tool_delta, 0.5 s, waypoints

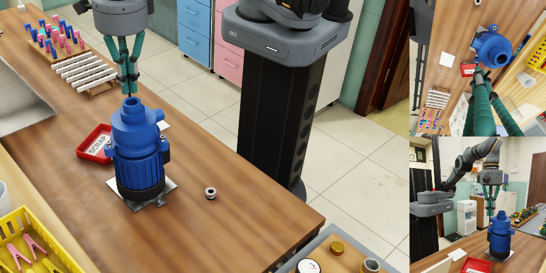R -154 500 759, -1 100 0, 32 0 -95, 4. Base. Camera 732, 1 64 77, 100 -1 0

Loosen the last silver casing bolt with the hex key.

R500503513500500484496 B500500500
